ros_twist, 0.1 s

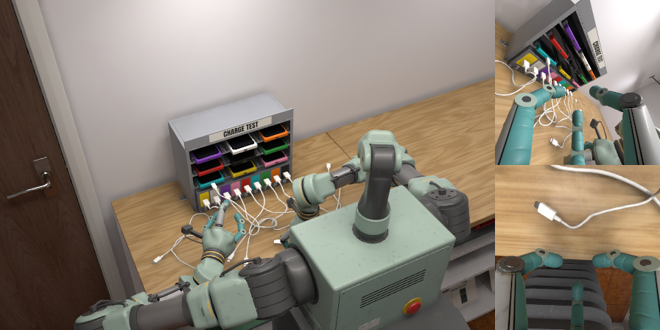R 339 -50 24, 0 0 -100, -45 -89 -1, 48, tips 0 -32 133, 28 16 132, -28 16 133. L 445 142 171, 82 -57 -1, 0 -1 100, 44, tips 0 30 147, 26 -15 146, -26 -15 146. Base. Camera -544 495 1253, 69 -30 -66, -42 -91 -3

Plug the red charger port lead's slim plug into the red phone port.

right_twist: {linear: {x: 0.133, y: 0.094, z: 0.062}, angular: {x: 0.00, y: -0.01, z: -0.08}}
right_gripper: {position: 0.048}
right_thumb: {thumb_x: 0.000, thumb_y: 0.000, thumb_z: 0.000}
right_index: {index_x: 0.000, index_y: 0.000, index_z: 0.000}
right_middle: {middle_x: 0.000, middle_y: 0.000, middle_z: 0.000}
left_twist: {linear: {x: 0.000, y: 0.000, z: 0.000}, angular: {x: 0.00, y: 0.00, z: 0.00}}
left_gripper: {position: 0.044}
left_thumb: {thumb_x: 0.000, thumb_y: 0.000, thumb_z: 0.000}
left_index: {index_x: 0.000, index_y: 0.000, index_z: 0.000}
left_middle: {middle_x: 0.000, middle_y: 0.000, middle_z: 0.000}
cmd_vel: {linear: {x: 0.000, y: 0.000}, angular: {z: 0.00}}
